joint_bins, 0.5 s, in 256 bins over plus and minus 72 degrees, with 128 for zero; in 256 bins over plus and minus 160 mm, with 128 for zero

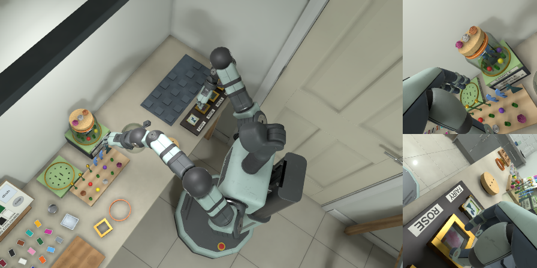R joints 130 25 -57 119 -66 -28 -109, 294 -370 51, -1 0 -100, 30 95 0, 21, tips 12 16 104, 13 61 105, 6 37 62, -8 34 55. L joints 152 -5 32 93 29 -23 7, 561 37 266, 0 0 -100, -100 0 0, 81, tips 13 10 103, 18 -89 104, 3 -89 105, -11 -90 102. Torso joints 702. Base. Camera 278 449 1526, -1 -41 -91, -95 -28 14

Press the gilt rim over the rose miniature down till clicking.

128 128 128 128 128 128 128 78 127 115 130 126 143 131 127 128 130 128 128 129 128 128 128 128 128 128 128 255 128 128 128 128 128 128 128 128 128 128 128 128 128 128 128 128
